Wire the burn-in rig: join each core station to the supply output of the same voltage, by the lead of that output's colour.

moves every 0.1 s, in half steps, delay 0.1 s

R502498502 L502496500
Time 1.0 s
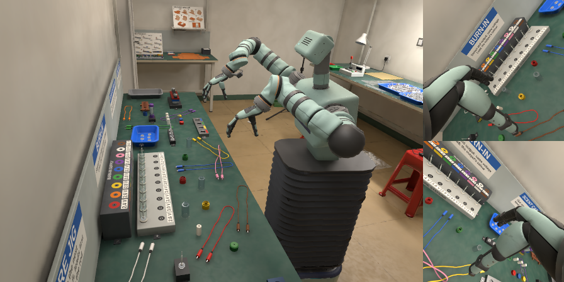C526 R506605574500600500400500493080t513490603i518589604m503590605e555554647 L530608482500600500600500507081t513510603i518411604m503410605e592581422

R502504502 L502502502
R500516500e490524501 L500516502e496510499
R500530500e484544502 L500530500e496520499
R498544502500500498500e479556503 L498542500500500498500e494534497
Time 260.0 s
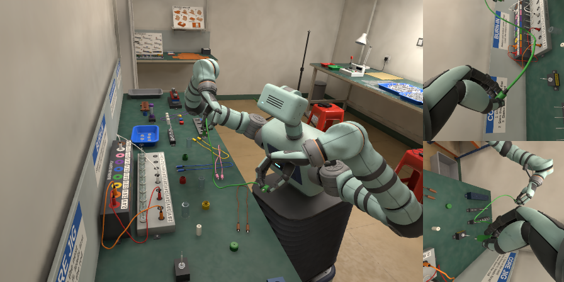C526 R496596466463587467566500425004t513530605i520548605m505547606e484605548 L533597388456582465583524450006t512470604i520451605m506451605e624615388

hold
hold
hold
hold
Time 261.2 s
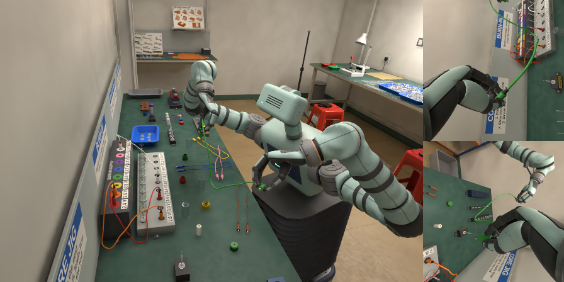C526 R490599466462587469562500422005t513530605i520548605m506547606e483608550 L530597389453582468584530455006t512470604i520451605m506451605e622616387

R411546519499518496500 L437496520526486519500
R405550520500520498500 L433496522527484522500
R403552518500522498500 L433496522527484522500
R403550518499522496500t501511496m499494497 L435496522527484522500
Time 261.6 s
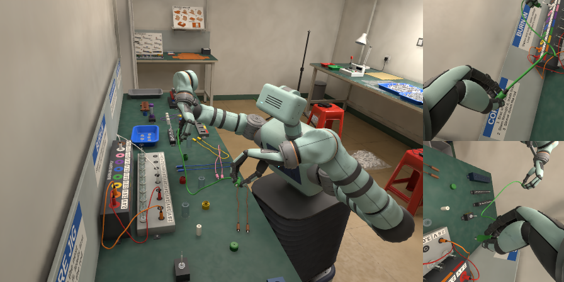C526 R469611470460588474550497413005t513529605i520547605m506547606e480617556 L515597393444580479582550473006t512470604i520451605m506451605e613619386

R403550520499522496500t501512496i499494498 L433496522527484522500
R403552520500522498500t501513496i499493498m499493497 L433496522527484524500
R403552518500522498500 L433496522527484524500t503483494i498509498
R403550518501522496500 L433496522527482522500
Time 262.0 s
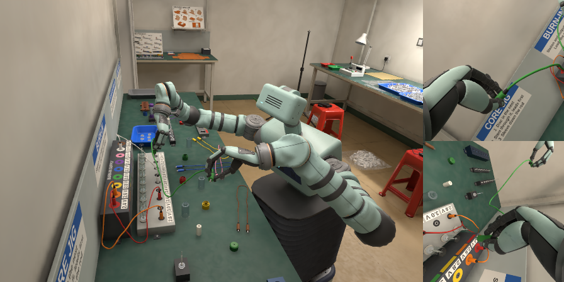C526 R447623474460589481535496406004t513530605i521547605m505547606e478624558 L499597398434574488575566495006t512470604i520451605m506451605e603623386

R403550518501522496500 L433498522529482522500
R405550516498522498500 L433498522529484524500
R407550516498522498500 L433498522527484522500
R413550515500520498500 L433498522527482522500
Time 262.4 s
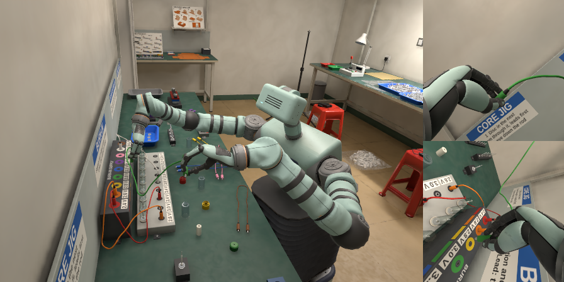C526 R425635478460591487519494402004t513530605i521547605m505547606e478628555 L483596402424564494562576520006t513470605i520451606m506451605e588629389

R434546512500516500500 L435498520527482522500
R459542507500510500500 L439498520525484521500
R481530504 L451498518520486519500
R496518503500502502500t501510497m500494498 L468498512515490512500
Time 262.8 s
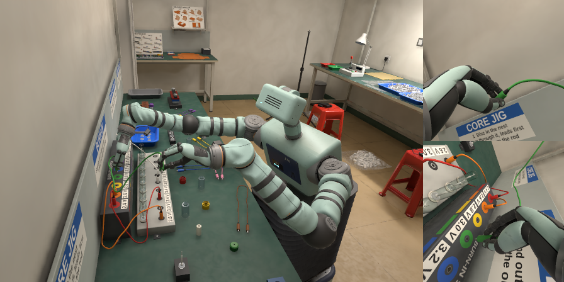C526 R414645479461592491511495401004t513530605i521547605m505547606e478631551 L469597406416553496547578542006t513470605i520451606m506451605e573635396

R504508501t501509497i498495498m500495498 L485496506507496507500
L498496504
hold
hold
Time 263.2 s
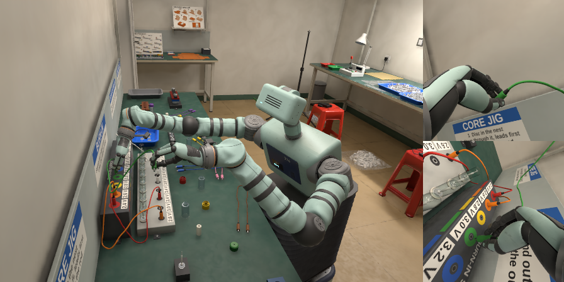C526 R414647479460591491511495401005t513530605i520547605m505547606e478632551 L466596407414551496544578545006t513470605i520451606m506451605e570637398

hold
L502496500
hold
R506496499
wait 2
